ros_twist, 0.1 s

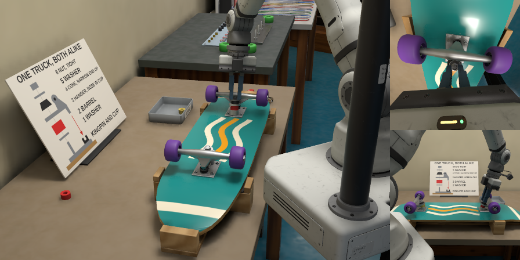R 556 58 955, -19 17 -97, -48 -88 -5, 13. Base. Camera -651 718 1489, 83 -36 -43, -41 -91 -3

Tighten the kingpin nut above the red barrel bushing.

twist: {linear: {x: 0.011, y: 0.008, z: 0.001}, angular: {x: -0.36, y: 0.36, z: -2.03}}
gripper: {position: 0.009}
cmd_vel: {linear: {x: 0.000, y: 0.000}, angular: {z: 0.00}}
